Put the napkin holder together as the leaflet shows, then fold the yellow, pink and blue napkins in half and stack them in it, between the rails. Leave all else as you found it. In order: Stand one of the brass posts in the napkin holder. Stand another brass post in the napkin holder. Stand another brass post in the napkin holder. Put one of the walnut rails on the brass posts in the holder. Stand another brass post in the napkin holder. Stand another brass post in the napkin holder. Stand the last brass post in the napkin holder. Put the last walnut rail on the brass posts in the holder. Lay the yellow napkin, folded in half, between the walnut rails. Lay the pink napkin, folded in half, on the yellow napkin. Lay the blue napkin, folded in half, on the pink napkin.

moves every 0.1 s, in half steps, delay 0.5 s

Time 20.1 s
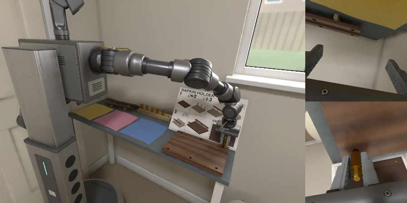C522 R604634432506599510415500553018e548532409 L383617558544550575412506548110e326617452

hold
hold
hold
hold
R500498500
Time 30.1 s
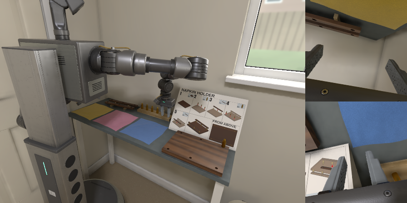C522 R525620487507599510415501552034e551531430 L383617558544550575412505548110e326617452

R528536581e482516553
R539540573
R536538556
R526534539
R516530523
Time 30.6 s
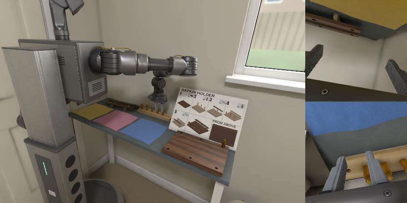C522 R517623512507599510415501552034e548533459 L383617558544550575412506548110e326618452

R512526517
R510520511
R507516508
hold
hold
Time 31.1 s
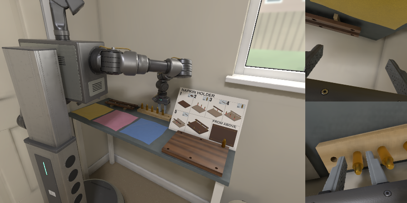C522 R524633527507599510415501552034e543539471 L383617558544550575412506548110e326618452

hold
R500500500
hold
R497502501500500500466
hold
